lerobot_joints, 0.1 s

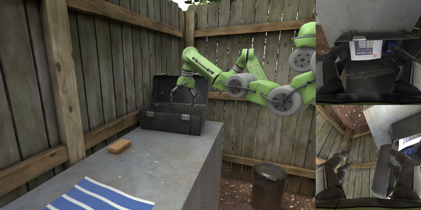R joints 25 -27 82 92 119 150 25, 464 -373 232, 52 -23 -82, 36 93 -3, 99, tips 18 -58 147, 18 58 147, -18 58 147, -18 -58 146. L joints -26 41 48 31 132 136 -19, 634 -88 200, 19 -15 -97, 98 9 18, 100, tips 18 58 146, 18 -58 146, -18 -59 147, -18 58 146. Torso joints 708. Camera 292 887 427, 45 -86 -23, -89 -45 -3
{"right_j1.pos": 24.8, "right_j2.pos": -26.5, "right_j3.pos": 82.4, "right_j4.pos": 92.5, "right_j5.pos": 119.2, "right_j6.pos": 149.5, "right_j7.pos": 24.6, "right_grip.pos": 79, "right_thumb_x.pos": 18.4, "right_thumb_y.pos": -57.7, "right_thumb_z.pos": 146.7, "right_index_x.pos": 18.4, "right_index_y.pos": 57.5, "right_index_z.pos": 146.5, "right_middle_x.pos": -18.4, "right_middle_y.pos": 57.5, "right_middle_z.pos": 146.6, "right_ring_x.pos": -18.4, "right_ring_y.pos": -57.6, "right_ring_z.pos": 146.4, "left_j1.pos": -26.1, "left_j2.pos": 41.4, "left_j3.pos": 48.1, "left_j4.pos": 31.0, "left_j5.pos": 132.0, "left_j6.pos": 135.8, "left_j7.pos": -19.3, "left_grip.pos": 79, "left_thumb_x.pos": 18.4, "left_thumb_y.pos": 57.7, "left_thumb_z.pos": 146.3, "left_index_x.pos": 18.4, "left_index_y.pos": -58.3, "left_index_z.pos": 146.2, "left_middle_x.pos": -18.4, "left_middle_y.pos": -58.5, "left_middle_z.pos": 146.5, "left_ring_x.pos": -18.4, "left_ring_y.pos": 58.4, "left_ring_z.pos": 146.3, "t1.pos": 707.9}

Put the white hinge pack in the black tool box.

{"right_j1.pos": 24.9, "right_j2.pos": -26.4, "right_j3.pos": 82.3, "right_j4.pos": 92.5, "right_j5.pos": 119.3, "right_j6.pos": 149.4, "right_j7.pos": 24.6, "right_grip.pos": 79, "right_thumb_x.pos": 18.4, "right_thumb_y.pos": -57.8, "right_thumb_z.pos": 146.7, "right_index_x.pos": 18.4, "right_index_y.pos": 57.6, "right_index_z.pos": 146.6, "right_middle_x.pos": -18.4, "right_middle_y.pos": 57.6, "right_middle_z.pos": 146.6, "right_ring_x.pos": -18.4, "right_ring_y.pos": -57.7, "right_ring_z.pos": 146.4, "left_j1.pos": -22.4, "left_j2.pos": 29.4, "left_j3.pos": 60.9, "left_j4.pos": 34.3, "left_j5.pos": 128.3, "left_j6.pos": 142.1, "left_j7.pos": -27.1, "left_grip.pos": 79, "left_thumb_x.pos": 18.4, "left_thumb_y.pos": 57.6, "left_thumb_z.pos": 146.2, "left_index_x.pos": 18.4, "left_index_y.pos": -58.3, "left_index_z.pos": 146.1, "left_middle_x.pos": -18.4, "left_middle_y.pos": -58.6, "left_middle_z.pos": 146.5, "left_ring_x.pos": -18.4, "left_ring_y.pos": 59.2, "left_ring_z.pos": 146.1, "t1.pos": 707.9}
